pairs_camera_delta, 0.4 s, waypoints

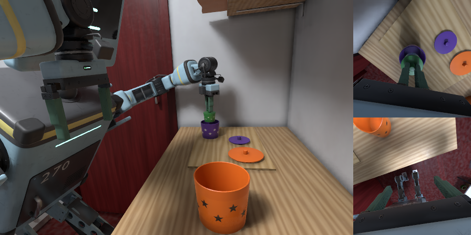R -178 11 397, 8 96 26, -33 27 -90, 110. L 159 -42 954, 8 96 26, 36 22 -91, 14. Base. Camera 372, -8 -96 -26

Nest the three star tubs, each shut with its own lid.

R: position x=+0 y=+0 z=+0 | L: position x=+6 y=+61 z=+15 rotation rx=-0.1 ry=+0.0 rz=+0.0 grip=-14
